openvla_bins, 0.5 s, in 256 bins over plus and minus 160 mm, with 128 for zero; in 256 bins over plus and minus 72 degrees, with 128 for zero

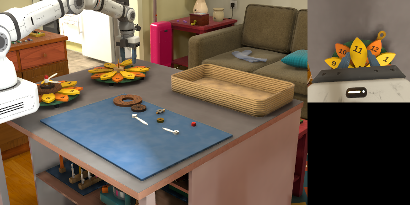R -123 -207 2095, 3 93 36, 87 15 -47, 52. Base. Camera 625, -2 -93 -36

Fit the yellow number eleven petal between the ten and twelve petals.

129 133 131 128 128 128 98 128 128 128
